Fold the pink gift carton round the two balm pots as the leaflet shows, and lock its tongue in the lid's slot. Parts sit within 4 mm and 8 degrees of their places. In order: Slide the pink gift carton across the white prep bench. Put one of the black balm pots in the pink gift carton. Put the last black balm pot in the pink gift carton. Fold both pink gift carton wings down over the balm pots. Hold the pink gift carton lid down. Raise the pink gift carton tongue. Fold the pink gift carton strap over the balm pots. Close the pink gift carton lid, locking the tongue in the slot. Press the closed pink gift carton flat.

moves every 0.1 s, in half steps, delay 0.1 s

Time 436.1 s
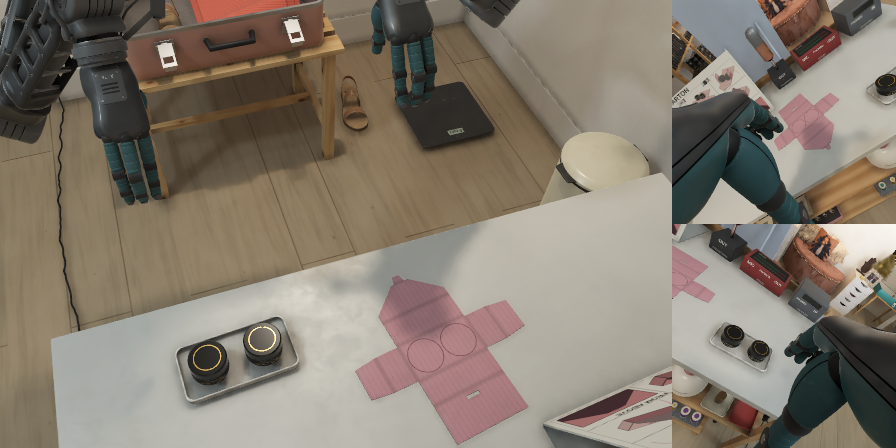C553 R437658401500600501531501405096t515488623i521606624m504606625r487607622e372675446 L521645433500600501470499595096t515512623i521394624m504394625r487393622e569654500

hold
Lm500502500
Li498500500m500519499r500511501
Li496500500m500544485r500542494
Li495500500m501555462r502564467
Lm502542456r503552448
Li498500500m502518468r503524455
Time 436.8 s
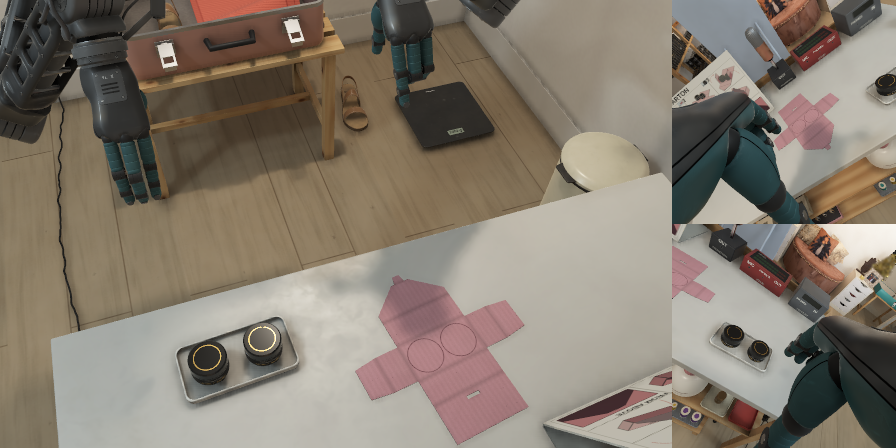C553 R437658401500600501531501405096t515488623i521606624m504606625r487607622e372675446 L521645433500600501470499595073t515512623i516395624m505452591r489457592e569654500

Lr501503476
Lm501501494r500500492
Lm500500496r500500496
Rm500498500 Lr500500498
Ri498500500m500481499r500489501
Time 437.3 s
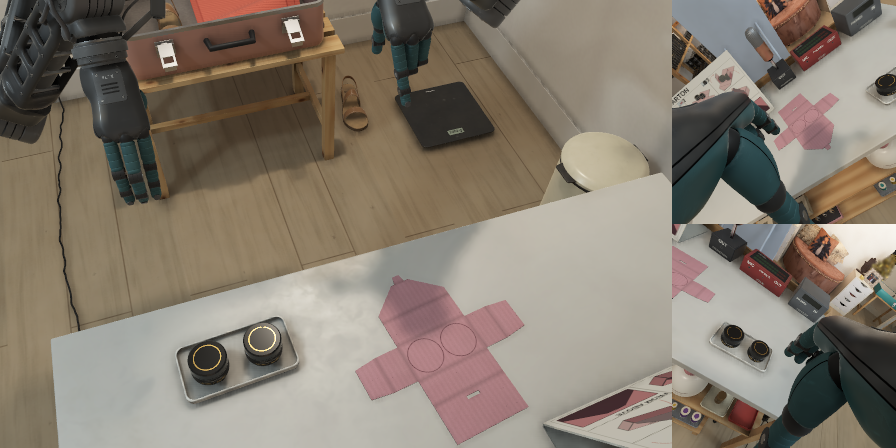C553 R437658401500600501531501405096t515488623i521606624m504606625r487607622e372675446 L521645433500600501470499595072t515512623i516395624m506456575r490460567e569654500

Ri496500500m500456485r500458494
Ri495500500m502444462r502436467
Rm502458456r503448447
Ri498500500m502482468r502477457
Rr501496478
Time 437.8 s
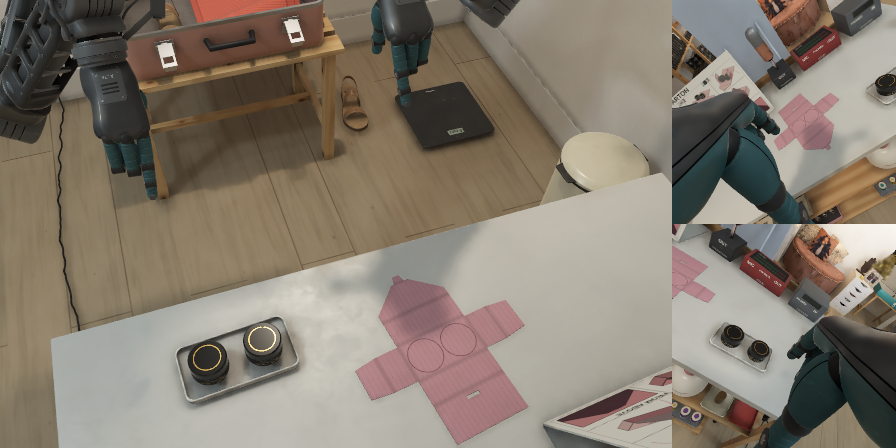C553 R437658401500600501531501405072t515488623i516604624m506545585r490540581e372675446 L521645433500600501470499595072t515512623i516394624m506456575r490460566e569654500

Rm500499494r500499493
Rm500500496r500500495
B500504495
B500513481
B499524463
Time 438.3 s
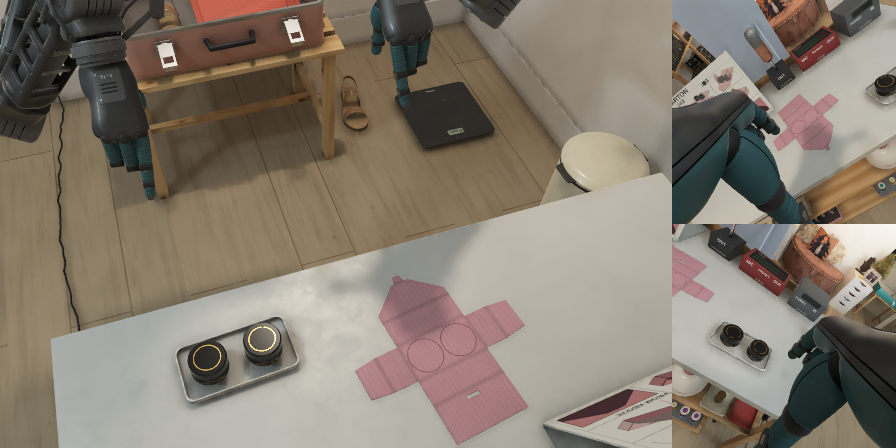C553 R436658402499600501528501404072t515488623i516605624m506544575r490540567e372675448 L520645432500600501472499596072t515512623i516395624m506456575r490460566e570654498

B498534448
B498541439
B496544437
B493541440
B492533449
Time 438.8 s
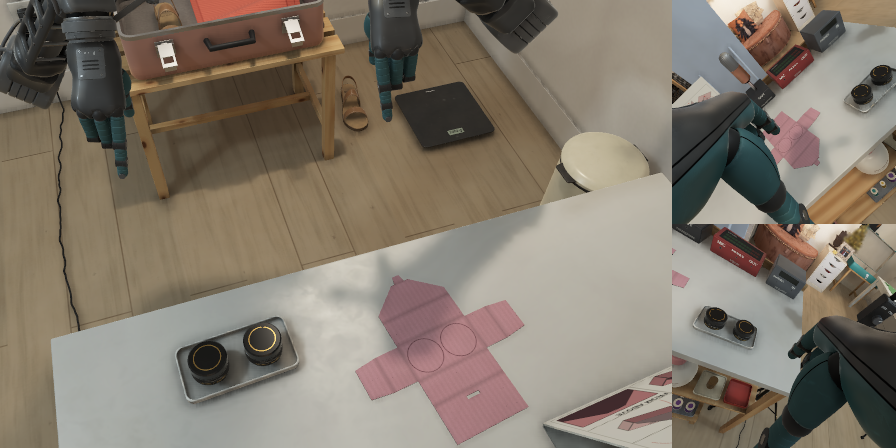C553 R427658414500600501507501400072t515488623i516605624m506544575r490540566e374675473 L516645426500600501493499600072t515512623i516394624m506456575r490460566e578654480

B494523463
B497511482
hold
hold
hold
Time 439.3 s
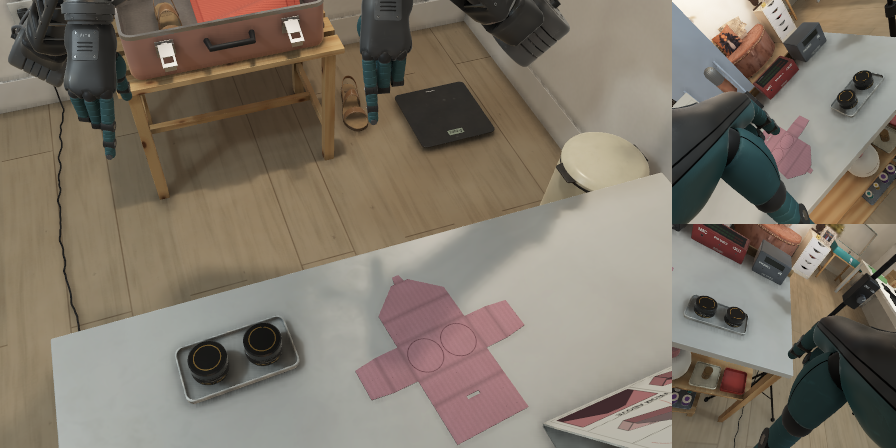C553 R424658420500600501500501400072t515488623i516605624m506544575r490540566e375675482 L513645425500600501500499600072t515512623i516394624m506456575r490460566e579654474

hold
hold
hold
hold
R500502500 L500502500
R500512500e500512500 L500512500e500512500
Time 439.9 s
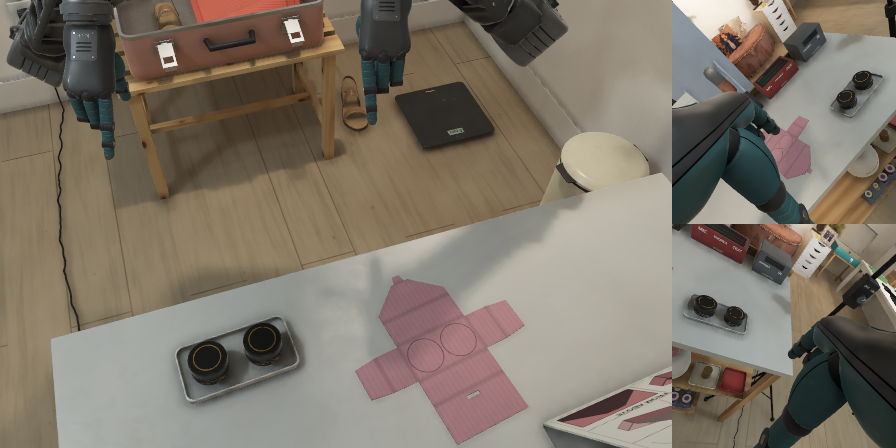C553 R424658419500600501501501400072t515488623i516605624m506544575r490540566e375675482 L513645425500600501500499600072t515512623i516394624m506456575r490460566e579654475

R500528500e500528500 L500528500e500528500
R500544500e499542502 L500544500e502542501
R500552500e499548504 L500552500e502548504
R500550500e499548504 L500550500e502548504
R500542500e499542502 L500542500e500542500
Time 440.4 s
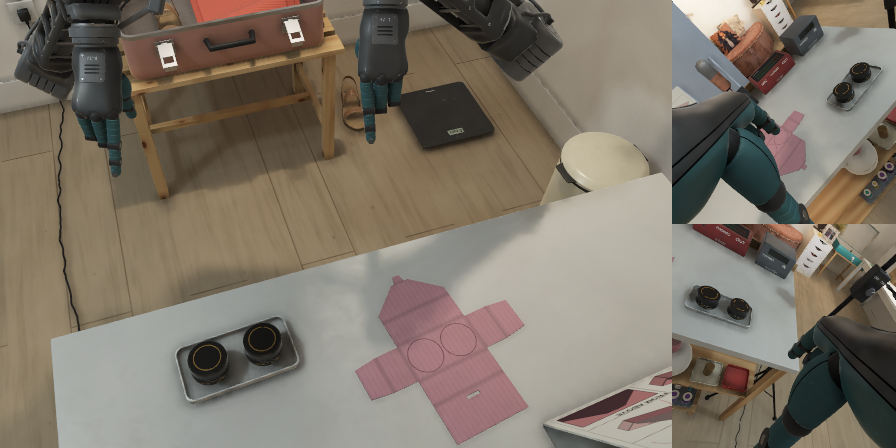C553 R424668419500600501501501400072t515488623i516605624m506544575r490540566e375683482 L513656425500600501500499600072t515512623i516394624m506456575r490460566e580663475

R500540500e500540500 L500538500e500540500
R500536500e500538497 L500536500e498538499
R500524500e502530491 L500524500e497530495
L500508500
R500500500
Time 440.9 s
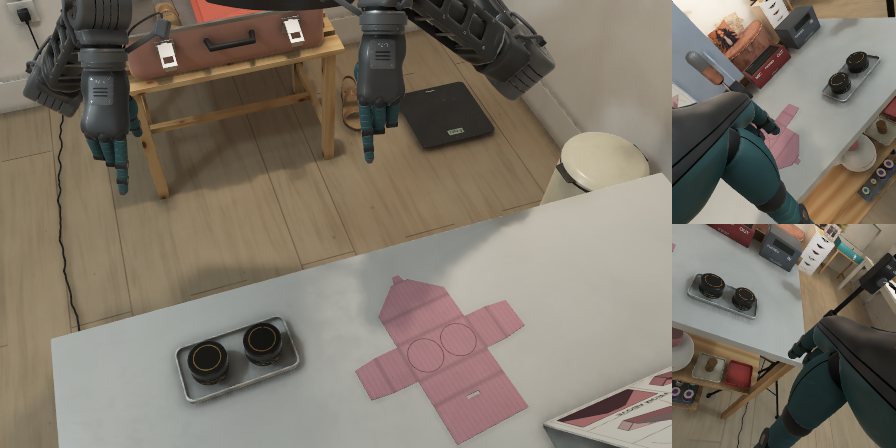C553 R424677420500600501501501400072t515488623i516605624m506544575r490540566e375694482 L513664425500600501500499600072t515512623i516394624m506456575r490460566e579673475

hold
hold
hold
R529512467500494500500t500509501i500491501e495478488 L503520466500494500500t500491502i500509502e516482503
R558524434500488500500t500512501i500489501e494460473 L507538432500488500500t500488501i500511501e527462505
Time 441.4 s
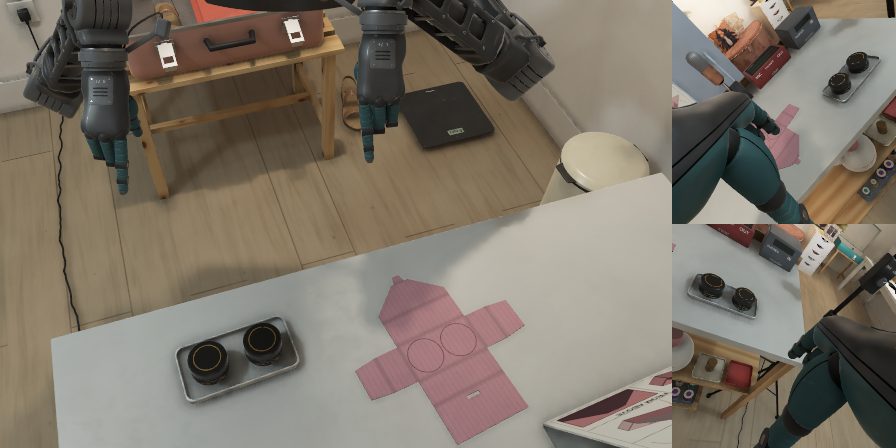C553 R425677419500600501501501400071t515488623i516605624m506544575r490540566e375694482 L513664424500600500500500600072t515512623i516395624m506456575r490460566e579673475

R570530420500484500500t500508501e516466466 L511546414500484500500t500488501i500513501e523458501
R570530420498484499500t500505500i500496500 L511546414499484502500t500489500i500511500e504478495
R572532424498484499500 L510546416499484502500t500490500i500506500e484500488
R570530423498486499500 L509546417499484502500t500496500i500505500e473510485
R570528420498486499500 L509546414497486500500t500496500i500503500e472508483
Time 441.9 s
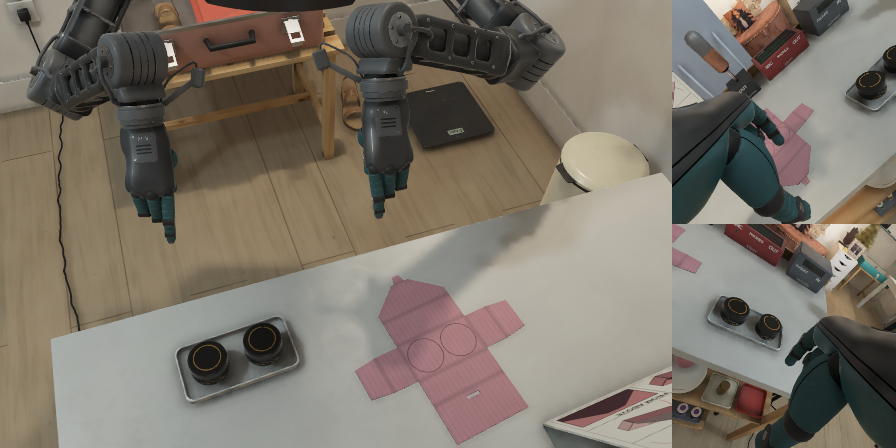C553 R444686396500600501516501401053t515500624i516593625m506544575r490540566e385686471 L516678400500600501484499599044t515493625i516413625m506456575r490460566e580667473

R571530422497484500500 L509548414498486499500i500504500m500500499
R572532424497484500500 L509546417498484499500i500502500
R570530423498484499500 L509546417497484500500t500497500i500504500
R571530422498484499500 L509546414497484500500t500499500i499500500
R570530423496484499500 L507546416497486500500
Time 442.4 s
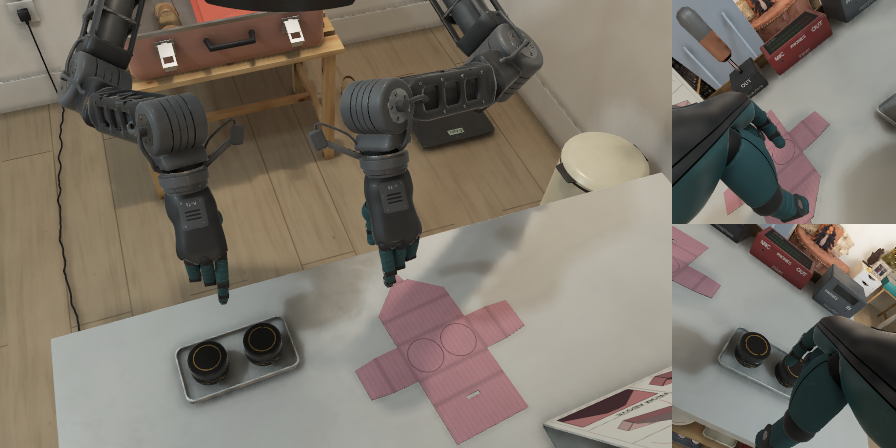C553 R463694375500600502530502405053t515500624i516593625m506544575r490540566e403679463 L518691378500600501470499595038t515490625i515417625m506456574r490460566e569668467

R567528426496486499500 L506544420497486500500
R563528431498486499500 L508544424497486500500i500499500
R545518452e557444489 L508544424498486499500
R520506480497496500500e521474494 L508544422498486499500
L502552440497488500500
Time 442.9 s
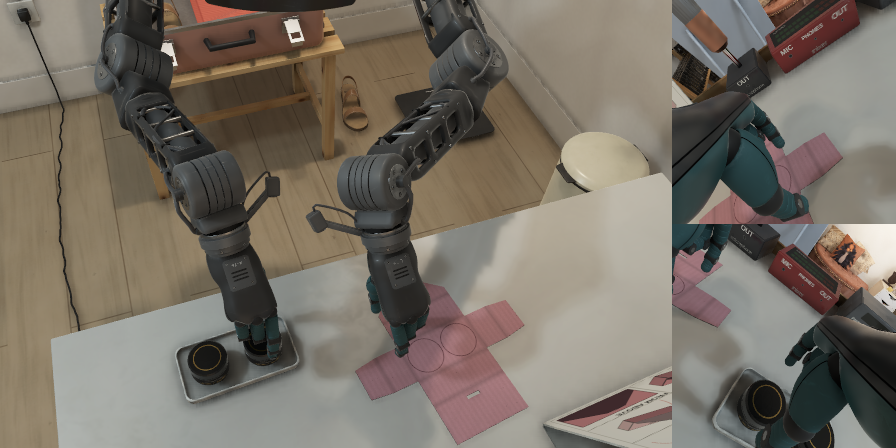C553 R476699361500600501539501408053t515500624i516593625m506544575r490540566e420668459 L521701359500600501459499591039t515491625i515416625m506456574r490460566e556667462

R499504502 L498558469
L502544489
L503520497
L500504500500500500500
hold
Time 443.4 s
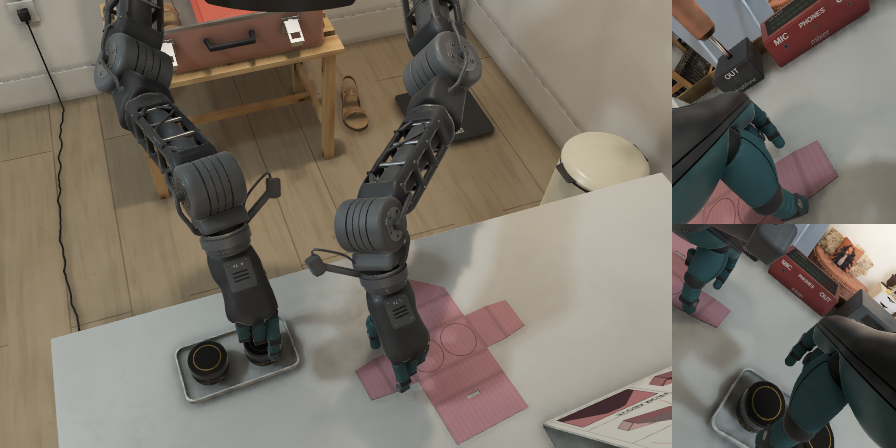C553 R476699361500600500539500408053t515500624i516593625m506544575r490540566e420667459 L521711353500600500456500590040t515490625i515416625m506456574r490460566e545666460

L500500500
L504506501500498500500
L509516505
L509524505500498500500
L504524501
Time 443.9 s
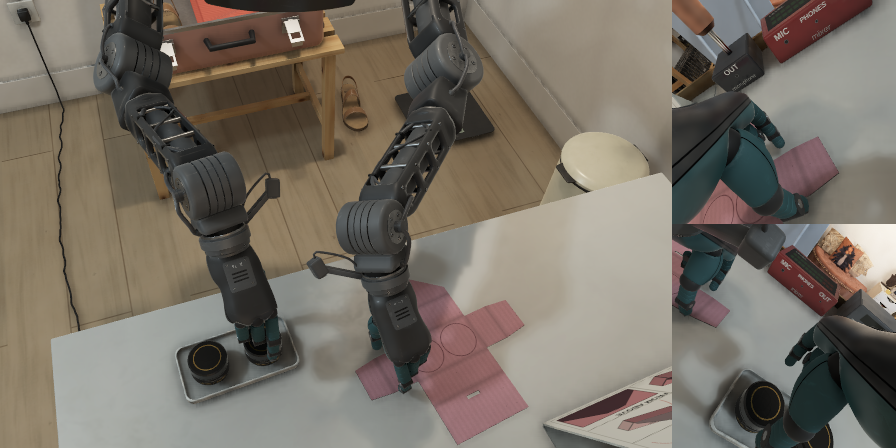C553 R476699361500600500539500408053t515500624i516593625m506544575r490540566e420667459 L522714353500600500454500589040t515490625i515416625m506456574r490460566e546668460

L500518500
L498512499
L500510500
hold
hold
Lt500492500i500508500
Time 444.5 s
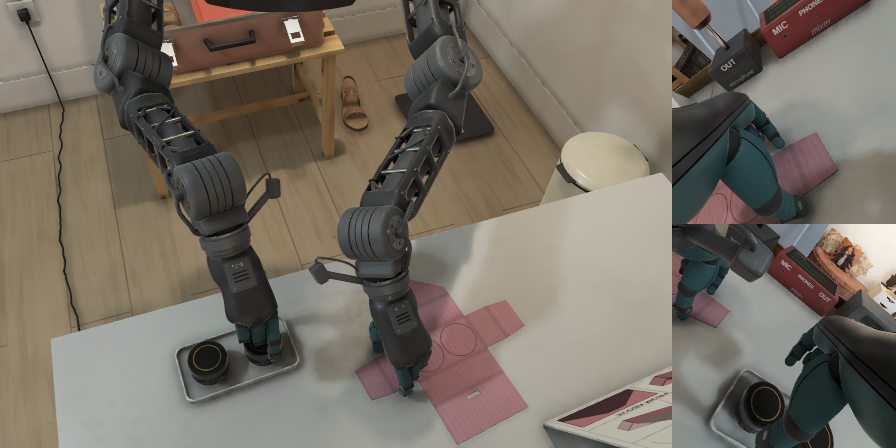C553 R476699361500600500539500408053t515500624i516593625m506544575r490540566e420667459 L522715353500600500454500589040t515492625i515417625m506456574r490460566e545669460

Lt500489500i500512500
hold
Lt501489500i501512500
Lt501490500i501506500m500500501
Lt501490500i501507500
Lt501500499i501505499
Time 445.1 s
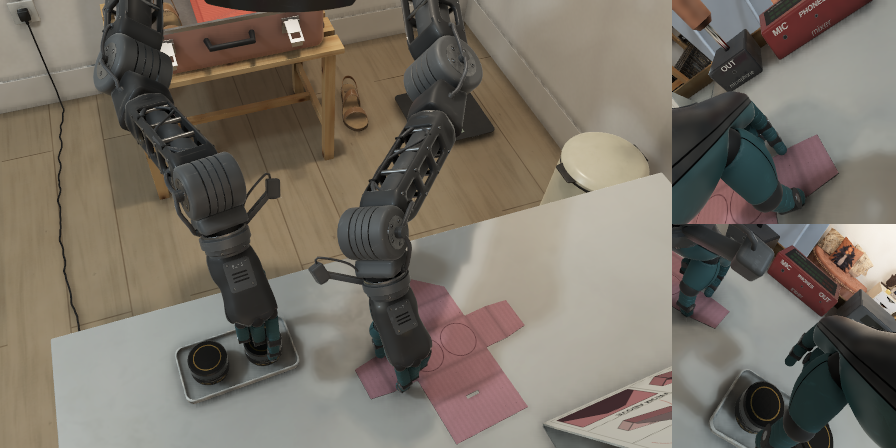C553 R476699361500600500539500408053t515500624i516593625m506544575r490540566e420667459 L522715353500600500454500589026t515482625i515426626m506456574r490460566e545668460

Lt501495498i501511498m500500498r500500498
Lt501489498i502516497m500500497r500500497
Lt501486498i502517496m500500497r500500497
L495510514501506498500m500500497r500500497
L485510538503526500500m500500497r500500497
L480510559502546501500m500500497r500500497
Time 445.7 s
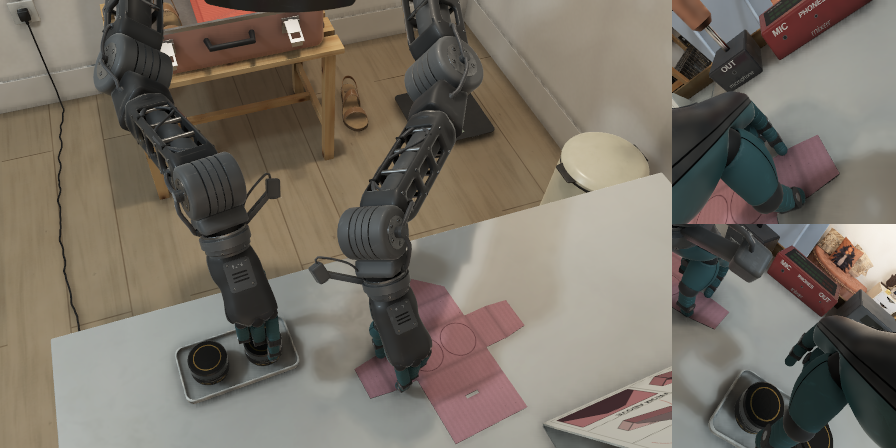C553 R476699361500600500539500408053t515500624i516593625m506544575r490540566e420667459 L522715353500600499456501590026t515483624i515427626m506456571r490460563e547669461

L479510575500558500500m500500497r500500497
L482510585501564498500
L486510589503566500500m500500497r500499497e590522549
L493510590503568500500
L500510588503568500500m500500497
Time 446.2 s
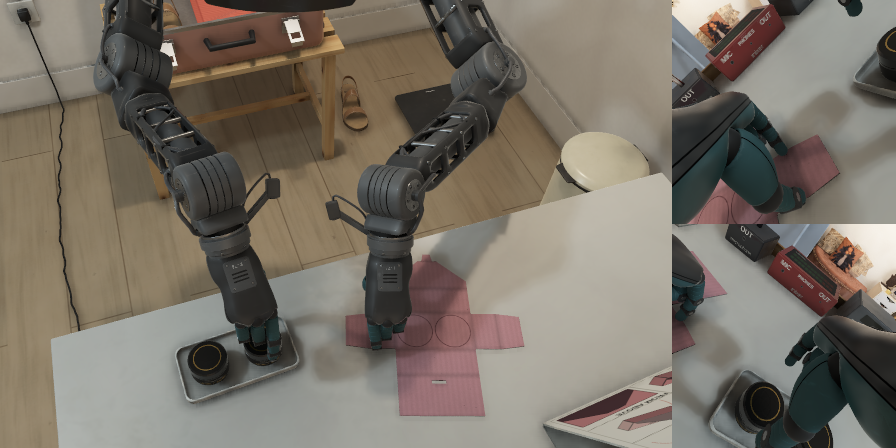C553 R476699361500600500539500408053t515500624i516593625m506544575r490540566e420667459 L517715371500600499505501600027t515483624i515427626m506456567r490460558e570678471

L504510586503568500500r500499499
L510510583502570501500
L517510578503570500500m500499499r500499499
L526512571503568500500
L532512560503568500500
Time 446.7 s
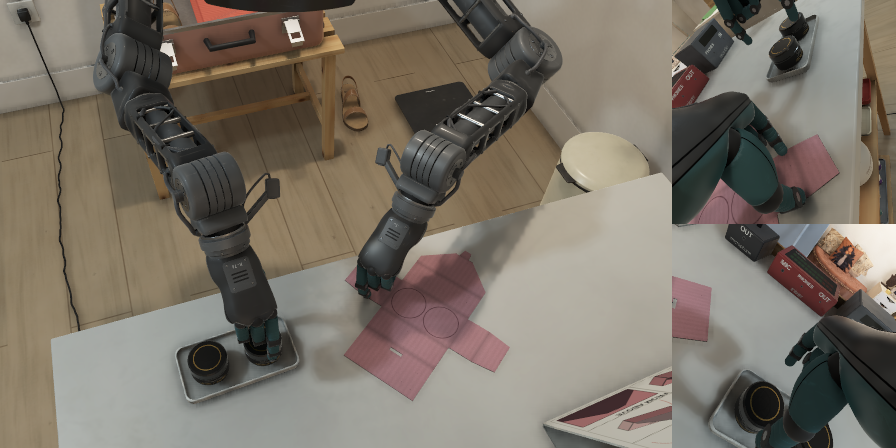C553 R476699361500600500539500408053t515500624i516593625m506544575r490540566e420667459 L519715394500600499568500574027t515483624i515427625m506456563r490458556e589679485

L539512550503568500500
L545512537503568500500
L550512525503570500500
L552512516501570498500
L555512511503568497500
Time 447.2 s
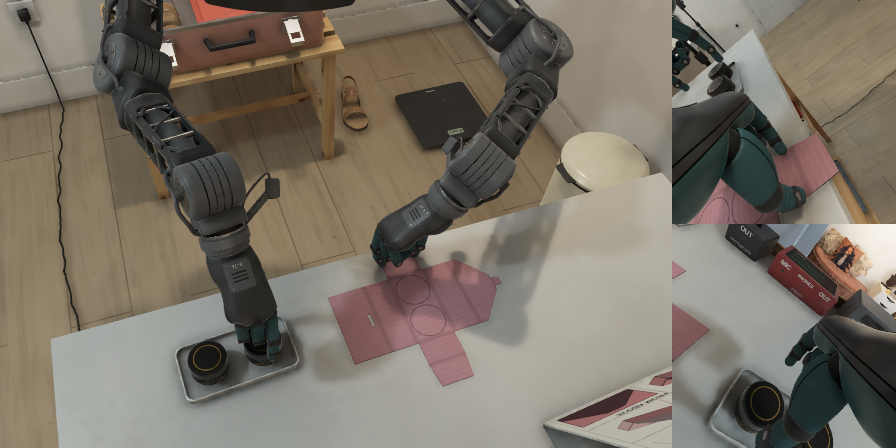C553 R475699361500600500539500408053t515500624i516593625m506544575r490540566e420667459 L530715403499600499598501520027t516482624i515426626m506455563r490458556e590678486

L556512506503568497500
L551512505503568497500
L549512505503568497500e465474458
L546512505503570497500
L544512504501570498500
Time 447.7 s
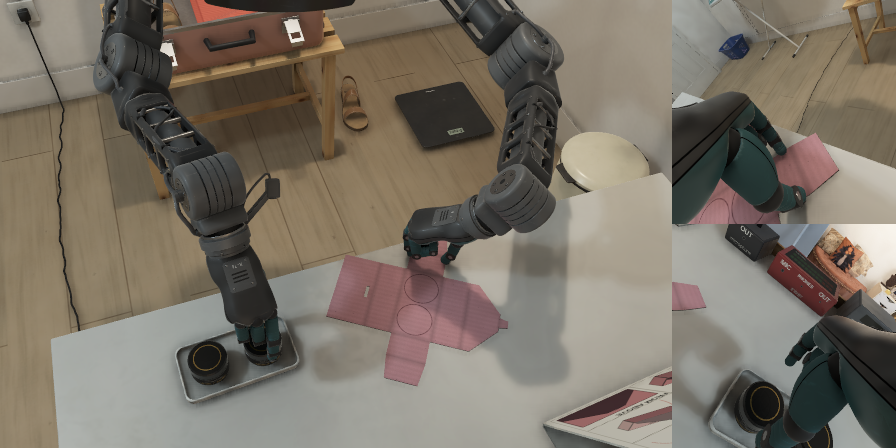C553 R476699361500600500539500408053t515500624i516593625m506544575r490540566e420667459 L541715404499600499594501465027t516482624i514426625m506455563r490458556e583674478

L536512505500568497500
L529512504501568496500e459462464
L521512503501568496500e462452464
L519512503501568496500e465448470
L512510505500554497500e477454477
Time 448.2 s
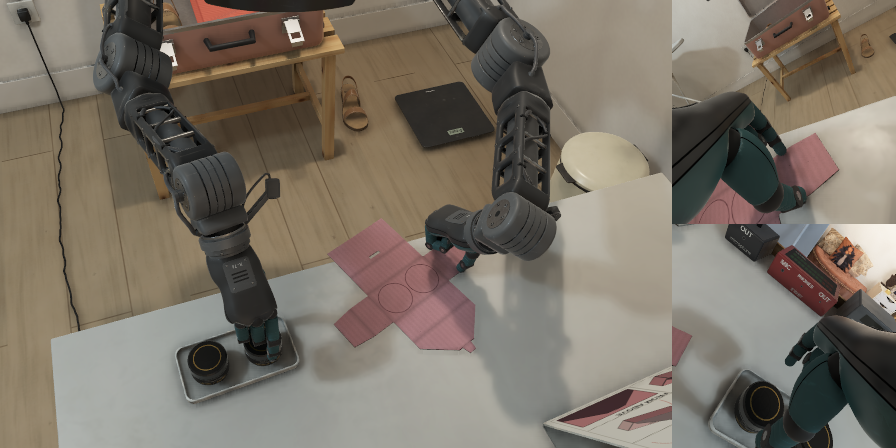C553 R476699361500600500539500408053t515500624i516593625m506544575r490540566e420667459 L549715404499600500556500417027t517483625i514426625m506455563r490458556e573664468

L509506505500532497500e489470488
L506506505501516498500e494484495
L503506503e496494499
Le499500502
hold
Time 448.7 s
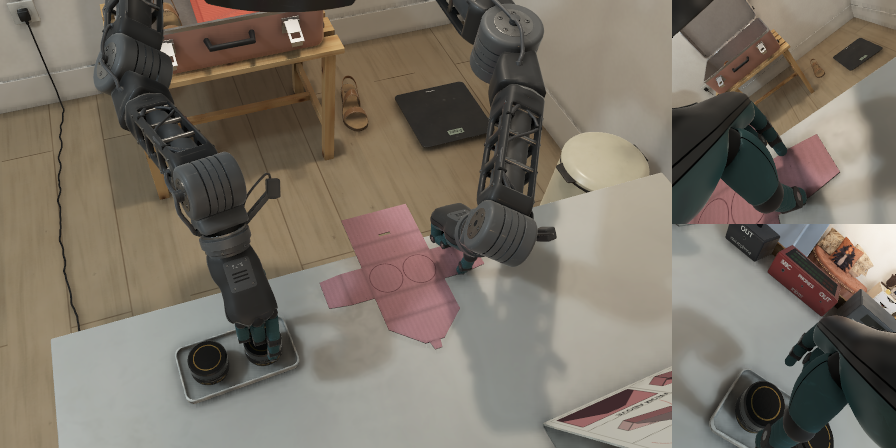C553 R476699361500600500539500408053t515500624i516593625m506544575r490540566e420667459 L551715404500600500531500405027t516484625i515427625m506455563r490458556e569657465

Lr499499500
L502504501t500488498i502513498m500500501r500500501
L502500501t499495499i501503499m500501505r500501505
L502478501t499502500i500494500m500500506r500502508e506482502
L502448501t499503500i500492500m500502508r500500507e510458504
L503448500498482499500t499504500i500492500m500501507r500501505e520462507
L506472500500458500500t500503500i500496500r500501503e529482515
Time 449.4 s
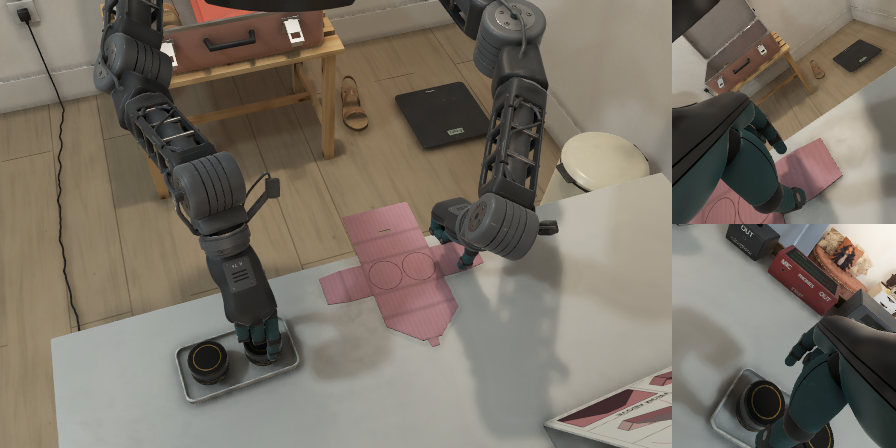C553 R476699361500600500539500408053t515500624i516593625m506544575r490540566e420667459 L551708404500600500532500405031t515485625i515421625m506457571r490459564e572651465

L506492502502442501500t500501500i500499500e538498520
L506496502499436502500
L504498501499436502500
L504496501499436502500
L506498502500436500500
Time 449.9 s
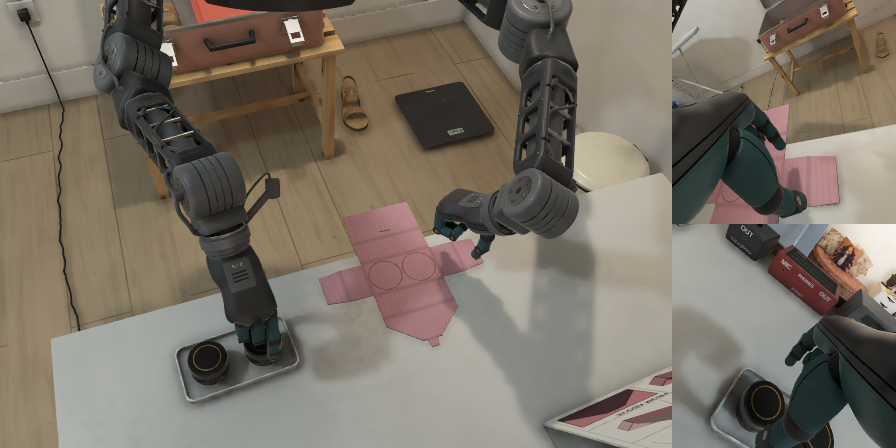C553 R476699361500600500539500408053t515500624i516593625m506544575r490540566e420667459 L552706405500600500577500436034t515487625i515419625m506457574r490460566e585651473

L506500502502434501500e556498549
L507500501500434503500
R500500500 L507498501499436502500
L506498502499436502500
L504498501499436502500
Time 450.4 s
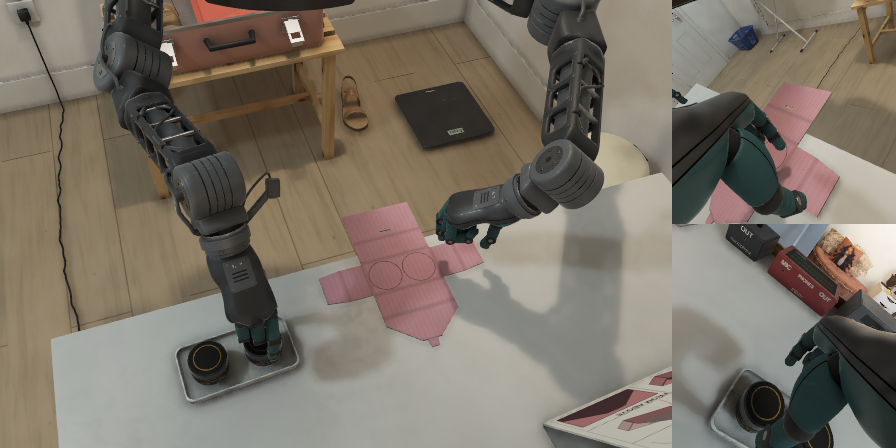C553 R476699361500600500539500408053t515500624i516593625m506544575r490540566e420667459 L554706405500600500599500485034t515487625i515419625m506457574r490460566e596651484

L506500502500436500500e540486554
L506500502500434500500
L507498501499434502500
L506498502499436502500
L504498501500436500500
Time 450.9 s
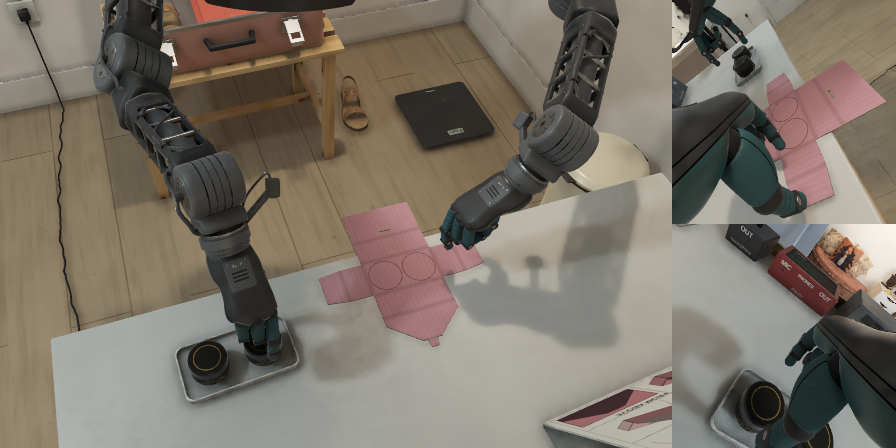C553 R476699361500600500539500408053t515500624i516593625m506544575r490540566e420667459 L555705405500600500590500544034t515487625i515419625m506457574r490460566e606649498

L504498501500434500500
L506498500499434502500
L506498502499434502500
L504500501502436501500
L506500500502434501500e500490503
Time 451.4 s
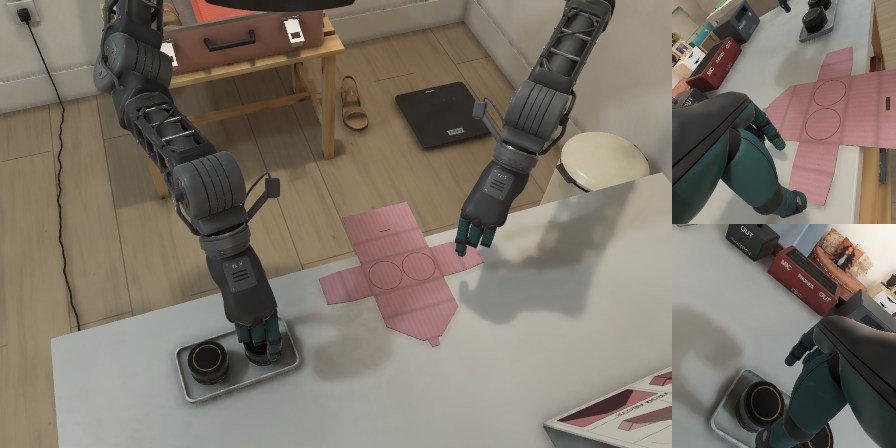C553 R476699361500600500539500408053t515500624i516593625m506544575r490540566e420667459 L557705406500600500549500587034t515487625i515419625m506457574r490460566e611647506

L506498500499434502500
L504498501498434499500
L504502501500434500500
L503502500500434500500
L503518500500452500500
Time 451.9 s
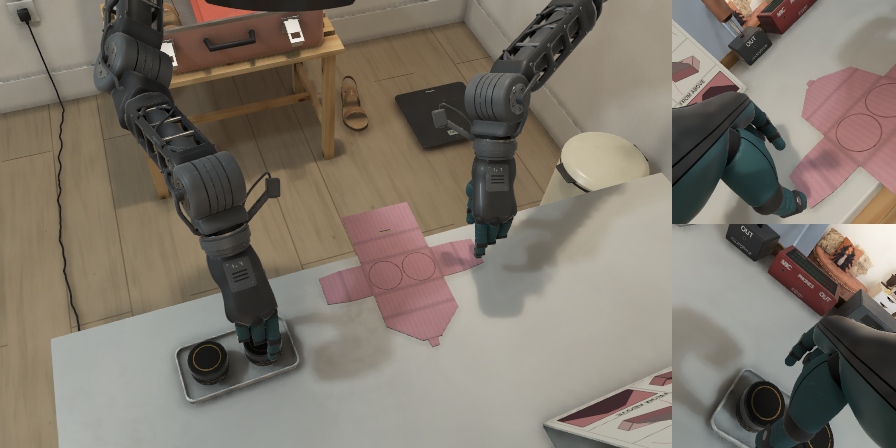C553 R476699361500600500539500408053t515500624i516593625m506544575r490540566e420667459 L558705406500600500490500600034t515487625i515419625m506457574r490460566e610646504

L503538500500476500500e492504485
L504536501500492500500e495504490
L502516501
hold
L500500500
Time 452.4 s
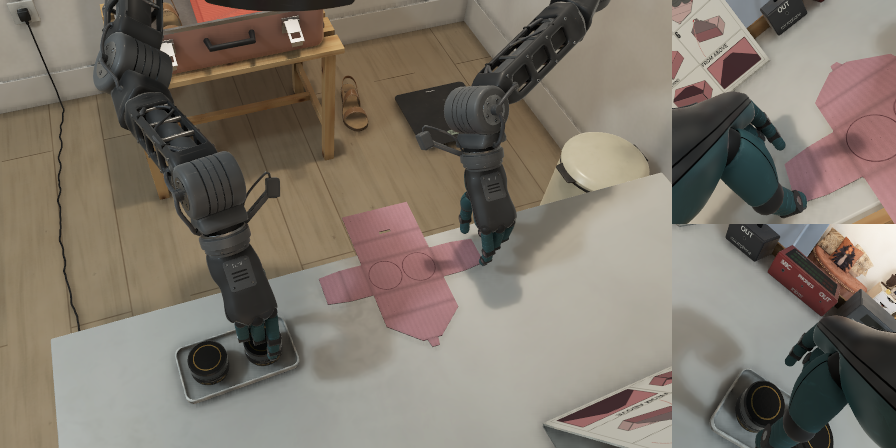C553 R476699361500600500539500408053t515500624i516593625m506544575r490540566e420667459 L559711406500600500468500595034t515487625i515419625m506457574r490460566e608647501

hold
R500510503
R500524503
R500534503
R500536503
